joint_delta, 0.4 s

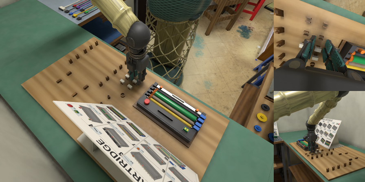R joints 110 14 57 108 -78 -58 -87, 633 89 46, 0 1 -100, 15 99 1, 32. Torso joints 619. Camera 986 290 585, -45 -26 -85, -51 86 1

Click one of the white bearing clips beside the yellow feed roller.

R500500500500500500499468
